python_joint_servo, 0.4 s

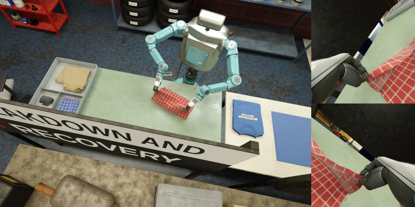R joints 80 41 -90 98 31 -60 73, 602 -181 160, 20 1 -98, 98 1 20, 0, tips 15 48 121, 23 53 125, 3 50 123. L joints 70 35 -71 85 41 -51 41, 638 152 162, 19 -7 -98, -94 27 -20, 0, tips 13 -46 122, 22 -52 124, 4 -52 124. Torso joints 355. Base. Camera 1420 165 1585, -43 -18 -89, -47 88 5
right.servo_j([1.405, 0.720, -1.564, 1.719, 0.544, -1.055, 1.275])
right.gripper.move(0.000)
right.move_thumb(0.015, 0.048, 0.121)
right.move_index(0.023, 0.053, 0.125)
right.move_middle(0.003, 0.050, 0.123)
left.servo_j([1.226, 0.612, -1.243, 1.488, 0.709, -0.889, 0.709])
left.gripper.move(0.000)
left.move_thumb(0.013, -0.046, 0.122)
left.move_index(0.022, -0.052, 0.124)
left.move_middle(0.004, -0.052, 0.124)
torso.move(0.355)
base.move(0.000, 0.000, 0.000)

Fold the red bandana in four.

right.servo_j([1.394, 0.761, -1.599, 1.849, 0.552, -1.127, 1.333])
right.move_thumb(0.019, 0.072, 0.107)
right.move_index(0.019, 0.032, 0.114)
right.move_middle(0.005, 0.044, 0.119)
left.servo_j([1.184, 0.674, -1.249, 1.624, 0.701, -0.970, 0.763])
left.move_thumb(0.019, -0.073, 0.107)
left.move_index(0.020, -0.033, 0.114)
left.move_middle(0.005, -0.043, 0.119)
